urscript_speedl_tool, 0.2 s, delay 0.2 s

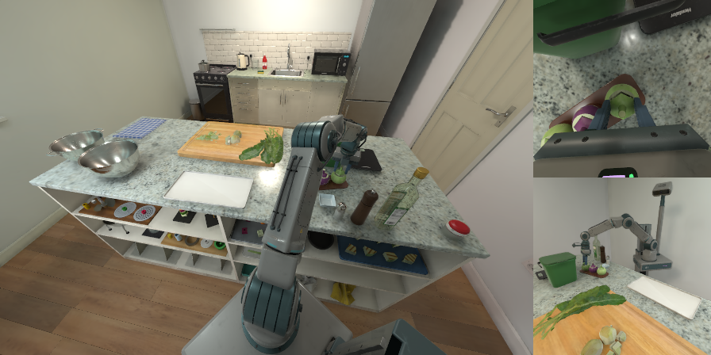R 367 558 679, 7 99 14, 92 -1 -39, 41. Base. Head -45 42. Camera 638, 0 67 74, 100 0 0

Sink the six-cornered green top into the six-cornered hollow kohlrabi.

speedl(in_tool([-0.002, -0.002, 0.005, 0.00, 0.00, 0.00]), a=5)
rq_move(161)
set_base([0.000, 0.000, 0.00])
set_head([0.00, 0.00])
